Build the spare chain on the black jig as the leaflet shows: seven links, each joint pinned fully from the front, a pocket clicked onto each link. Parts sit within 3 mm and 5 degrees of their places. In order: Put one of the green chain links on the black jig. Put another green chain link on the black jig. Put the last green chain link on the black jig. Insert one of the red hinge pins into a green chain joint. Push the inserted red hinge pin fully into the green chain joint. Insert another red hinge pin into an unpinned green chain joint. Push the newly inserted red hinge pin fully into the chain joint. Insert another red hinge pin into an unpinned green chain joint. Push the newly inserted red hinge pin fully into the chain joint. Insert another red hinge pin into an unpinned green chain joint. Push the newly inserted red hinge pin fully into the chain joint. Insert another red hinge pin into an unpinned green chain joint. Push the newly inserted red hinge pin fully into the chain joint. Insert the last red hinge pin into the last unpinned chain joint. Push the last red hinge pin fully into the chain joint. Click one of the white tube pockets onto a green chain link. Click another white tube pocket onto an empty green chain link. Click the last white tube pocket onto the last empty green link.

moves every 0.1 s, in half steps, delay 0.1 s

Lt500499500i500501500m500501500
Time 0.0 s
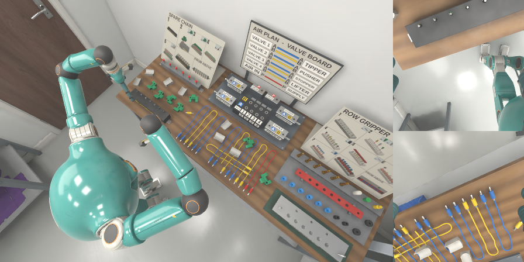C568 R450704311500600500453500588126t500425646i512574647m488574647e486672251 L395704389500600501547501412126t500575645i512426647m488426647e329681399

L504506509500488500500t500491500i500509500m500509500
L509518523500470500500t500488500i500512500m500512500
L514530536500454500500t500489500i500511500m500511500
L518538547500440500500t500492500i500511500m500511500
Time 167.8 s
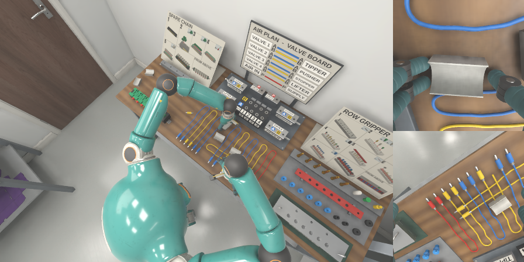C568 R519704276500600500465500594126t500425646i512574647m488574647e546672211 L527757356504600503425505434060t500540645i512463647m488463647e457668365

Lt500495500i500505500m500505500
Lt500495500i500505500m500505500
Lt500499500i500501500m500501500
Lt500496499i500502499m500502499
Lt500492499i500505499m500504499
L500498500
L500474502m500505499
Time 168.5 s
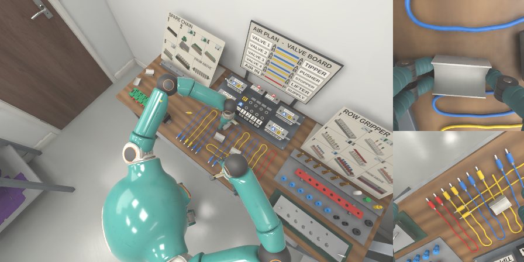C568 R519704276500600500465500594126t500425646i512574647m488574647e546672211 L527757356504600503425505434052t500537645i512467646m488467646e457668365

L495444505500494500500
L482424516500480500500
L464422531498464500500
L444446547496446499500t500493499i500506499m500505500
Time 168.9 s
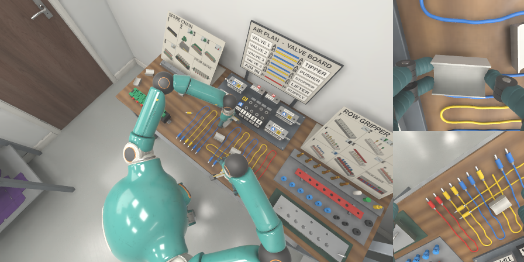C568 R519704276500600500465500594126t500425646i512574647m488574647e546672211 L524744358504600503432505427045t500533645i512470646m488470646e448663367

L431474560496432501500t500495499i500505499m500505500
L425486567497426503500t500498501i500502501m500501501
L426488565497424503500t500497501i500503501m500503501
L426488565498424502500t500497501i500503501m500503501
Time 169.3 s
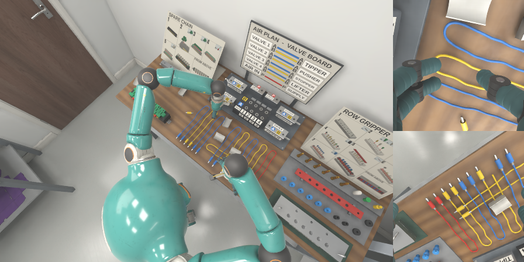C568 R519704276500600500465500594126t500425646i512574647m488574647e546672211 L508737372502600502478502403036t500528645i512474646m488474646e431666373

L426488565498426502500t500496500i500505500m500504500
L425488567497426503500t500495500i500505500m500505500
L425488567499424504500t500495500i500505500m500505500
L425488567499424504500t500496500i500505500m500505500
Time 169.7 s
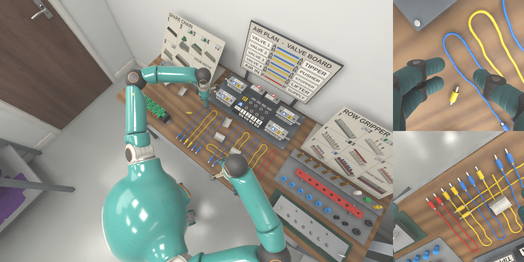C568 R519704276500600500465500594126t500425646i512574647m488574647e546672211 L492734387501600500535500406027t500523645i512479646m488478647e414677378

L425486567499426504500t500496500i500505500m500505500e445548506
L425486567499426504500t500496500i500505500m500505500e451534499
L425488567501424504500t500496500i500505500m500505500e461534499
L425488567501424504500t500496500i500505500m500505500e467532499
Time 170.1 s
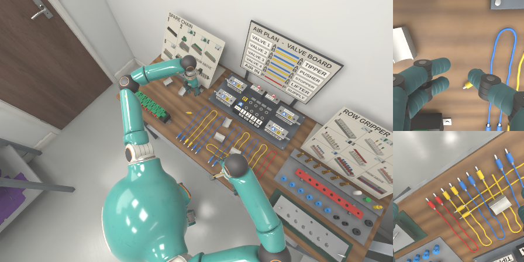C568 R519704276500600500465500594126t500425646i512574647m488574647e546672211 L475732402500600499581500441016t500518645i512485647m488484647e403687379

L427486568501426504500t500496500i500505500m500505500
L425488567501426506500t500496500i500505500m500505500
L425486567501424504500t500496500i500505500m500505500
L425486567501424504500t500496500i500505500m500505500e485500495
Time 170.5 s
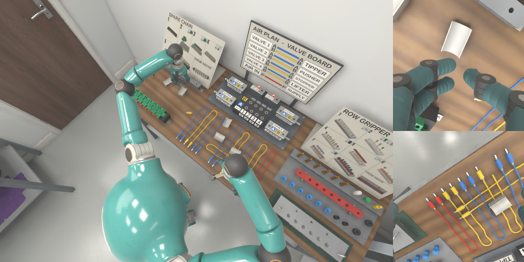C568 R519704276500600500465500594126t500425646i512574647m488574647e546672211 L458729416498600498600502495005t500513645i512491647m488490647e398692378

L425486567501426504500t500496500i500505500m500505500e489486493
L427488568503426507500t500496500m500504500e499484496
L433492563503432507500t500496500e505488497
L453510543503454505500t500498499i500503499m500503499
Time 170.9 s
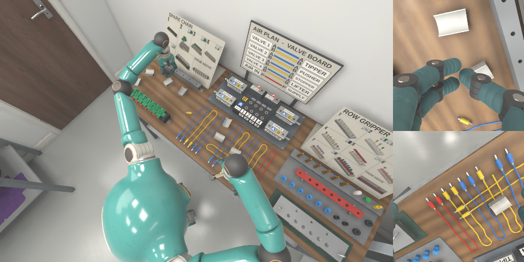C568 R519704276500600500465500594126t500425646i512574647m488574647e546672211 L441726431497600497586504551000t500508645i512496647m488495647e397689377

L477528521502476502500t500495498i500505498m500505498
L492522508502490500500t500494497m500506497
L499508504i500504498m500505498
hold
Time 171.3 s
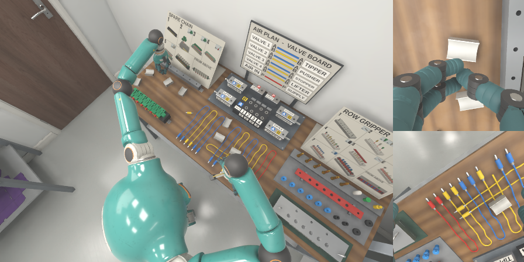C568 R519704276500600500465500594126t500425646i512574647m488574647e546672211 L436730435496600497576505565000t500506645i512497646m488497646e397690377

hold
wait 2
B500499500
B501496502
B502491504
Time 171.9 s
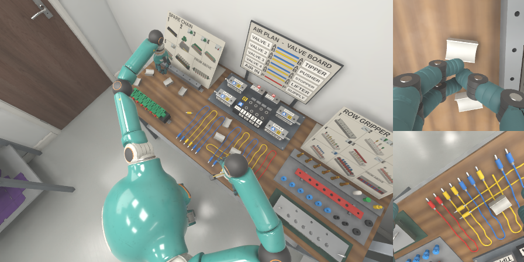C568 R519704276500600500465500594126t500425646i512574647m488574647e546672211 L436730436496600497576505565000t500506644i512498646m488498646e397690377

B502486505
L501498496 B502482506
B503478508
B504475510
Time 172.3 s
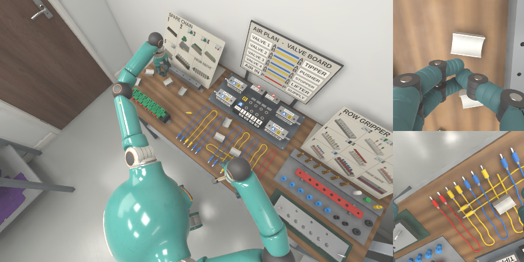C568 R522704271500600500464500593126t500425646i512574647m488574647e551672207 L436730429496600497575505566000t500506644i512498646m488498646e398690369

B505472511
B506469512
B506467513
B505465513
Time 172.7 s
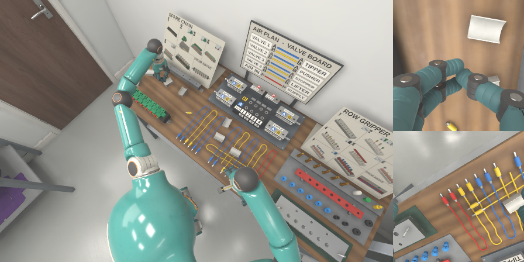C568 R527704263500600500461500592126t500425646i512574647m488574647e559672199 L436730418496600497573505569000t500506644i512498646m488498646e400690356

B505464514
B506463514
B507463514
B506464514
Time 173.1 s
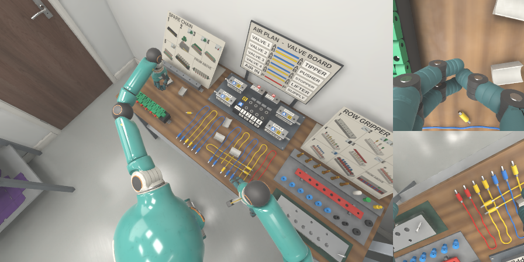C568 R534704253500600500457500590126t500425646i512574647m488574647e569672190 L436730404497600497570505572000t500506644i512498646m488498646e403690340

B506466514
B505467513
B505469511
B505472510
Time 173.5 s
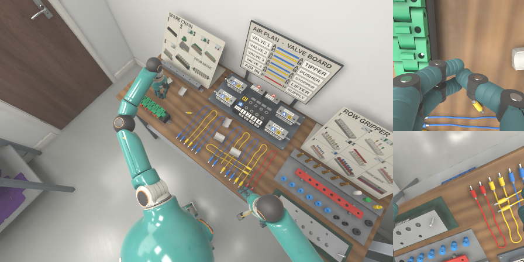C568 R542704244500600500453500588126t500425646i512574647m488574647e579672183 L438730391497600497567505575000t500506644i512498646m488498646e407690326

B504475510
B503479509
B503483507
B502487505
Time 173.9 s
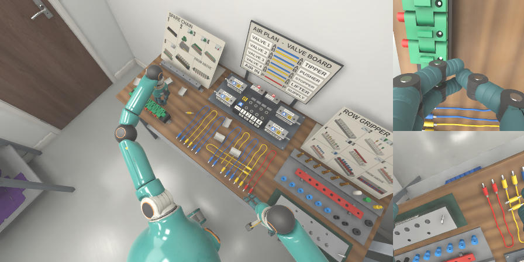C568 R547704237500600500450500587126t500425646i512574647m488574647e585672178 L439730381497600497564505576000t500506644i512498646m488498646e410690317

B501491503
hold
hold
hold
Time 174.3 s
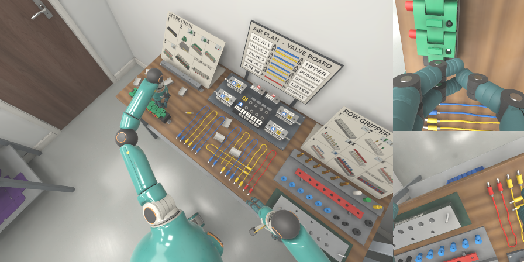C568 R549704235500600500450500586126t500425646i512574647m488574647e587672177 L439730378497600497564505577000t500506644i512498646m488498646e410690315

hold
hold
L520502494500518500500
L541504491500540498500t500502500i500497500m500497500
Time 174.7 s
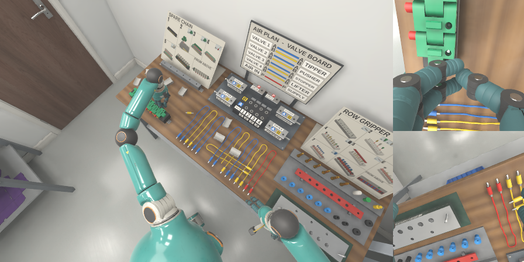C568 R548704236500600500450500586126t500425646i512574647m488574647e586672177 L440730379497600497565505576000t500506644i512498646m488498646e411690315

L558506486499556496500t500518502i500482502m500482502
L569508485499566496500t500531502i500468502m500468502
L573508484501570496500t500533500i500465500m500465500
L576508482501572496500t500522499
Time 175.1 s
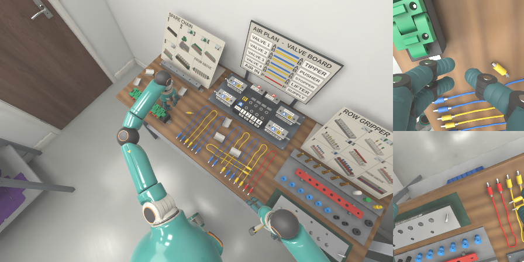C568 R548704236500600500450500586126t500425646i512574647m488574647e586672177 L453731376497600498592503540034t500528647i512476648m488476648e414688316

L574508482501572496500
L573508484501570496500
L573508484501570496500
L573508484500572498500
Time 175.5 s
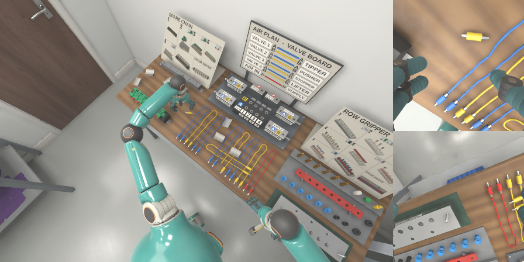C568 R548704236500600500450500586126t500425646i512574647m488574647e586672177 L470733372498600500599502486067t500543646i512458647m488458647e421683318

L573508484500572498500
L573508484501570496500
L573508484501570496500
L573508484502570498500
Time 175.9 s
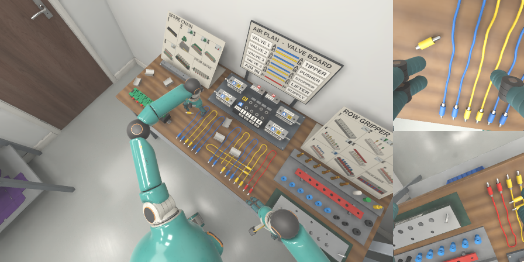C568 R548704236500600500450500586126t500425646i512574647m488574647e586672177 L486735368500600501577501436068t500543646i512458647m488458647e431675319

L573508484502572498500e555476500
L573508484502572498500e557482501
L573508484502570498500e557488501
L573506484502572498500e560486497
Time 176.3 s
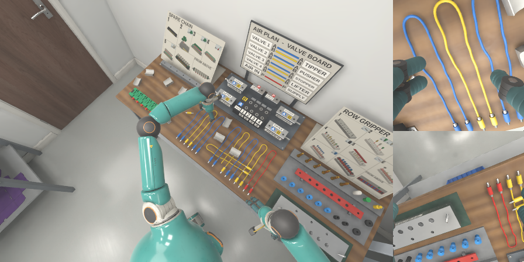C568 R548704236500600500450500586126t500425646i512574647m488574647e586672177 L503737365500600503532502405068t500543646i512458647m488458647e444671319

L573508486502572500500e563490494
L575510484502570500500e563498494
L571522483504570499500
L565532486504564499500
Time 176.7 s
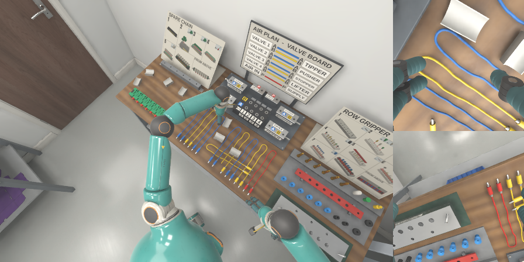C568 R549704236500600500450500586126t500425646i512574647m488574647e586672177 L520740361501600504478504403068t500543646i512458647m488458647e459670318

L545540492502544500500
L521540497500522500500
L506524499500508498500
hold
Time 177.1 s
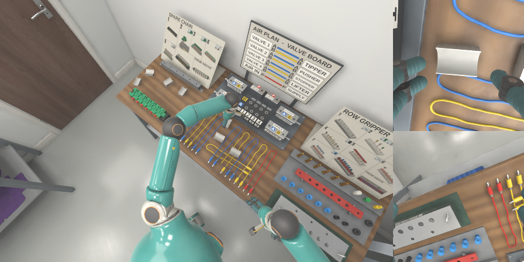C568 R549704236500600500450500586126t500425646i512574647m488574647e586672177 L528748359502600504451505413068t500543646i512458647m488458647e465673317

L500500500
hold
L500504500
L500518500
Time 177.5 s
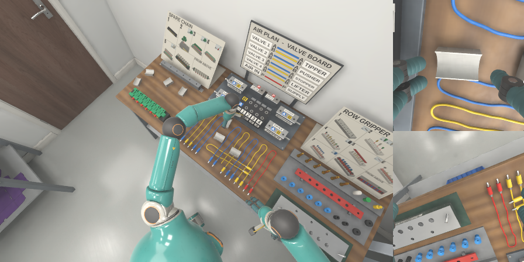C568 R548704236500600500450500586126t500425646i512574647m488574647e586672177 L528748359503600505451505413068t500543646i512458647m488458647e465673317

L500532502
L502536502
L502532502
L502520500
